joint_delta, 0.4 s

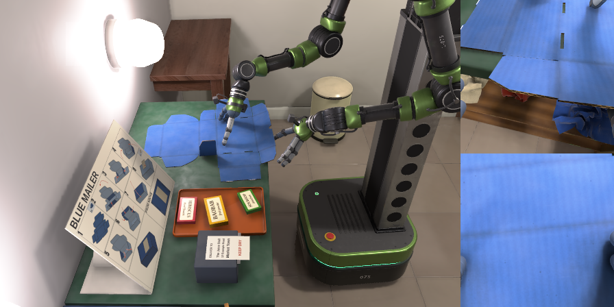R joints -19 10 79 34 -60 91, 586 -11 18, 39 -3 -92, -1 -100 3, 126, tips 0 -76 145, 12 74 147, -12 76 146. L joints -13 -33 108 52 -31 51, 396 138 22, 76 10 -64, 7 -100 -7, 126, tips 0 75 145, 12 -74 147, -12 -74 147. Torso joints 651. Base. Camera 592 1269 953, -1 -77 -64, -100 6 -5

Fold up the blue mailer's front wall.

R500500481508509491492t500508503i500500500m500476507 L568653538346213742499t500500500 B500500500
